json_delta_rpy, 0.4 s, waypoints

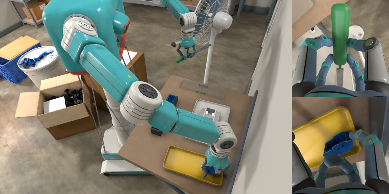R 487 -538 37, 1 -9 -100, 3 -100 9, 71, tips 0 -102 103, 31 0 126, 0 -17 79, -30 0 126. L 448 100 124, 0 -1 -100, -96 26 -1, 33, tips 0 22 122, 24 0 122, 0 -24 122, -23 0 122. Base. Camera 308 -868 813, -9 69 -72, 99 3 -10

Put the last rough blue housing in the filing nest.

{"right": {"position": {"x": -20.9, "y": 8.2, "z": 38.9}, "rotation": {"roll": 3.7, "pitch": -2.6, "yaw": -3.9}, "thumb": {"thumb_x": 0.0, "thumb_y": 0.3, "thumb_z": 0.5}, "index": {"index_x": -11.2, "index_y": 0.0, "index_z": -2.5}, "middle": {"middle_x": 0.0, "middle_y": 0.0, "middle_z": 0.6}, "ring": {"ring_x": 12.5, "ring_y": 0.0, "ring_z": -2.9}}, "left": {"position": {"x": 0.1, "y": -0.1, "z": 0.3}, "grip": 0.14, "thumb": {"thumb_x": 1.0, "thumb_y": -25.0, "thumb_z": -14.6}, "index": {"index_x": -37.0, "index_y": -3.0, "index_z": -27.0}, "middle": {"middle_x": 4.0, "middle_y": 37.0, "middle_z": -25.0}, "ring": {"ring_x": 34.0, "ring_y": -3.0, "ring_z": -23.0}}}
